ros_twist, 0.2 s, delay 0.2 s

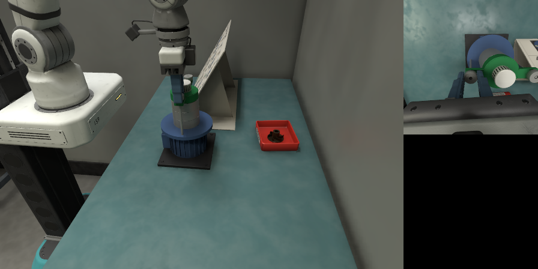R 435 -82 216, 0 0 -100, -9 100 0, 24. Base. Camera 581 -628 491, -14 81 -57, 99 15 -3

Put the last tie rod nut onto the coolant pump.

twist: {linear: {x: 0.000, y: 0.000, z: -0.002}, angular: {x: 0.00, y: 0.00, z: -2.10}}
gripper: {position: 0.000}
cmd_vel: {linear: {x: 0.000, y: 0.000}, angular: {z: 0.00}}
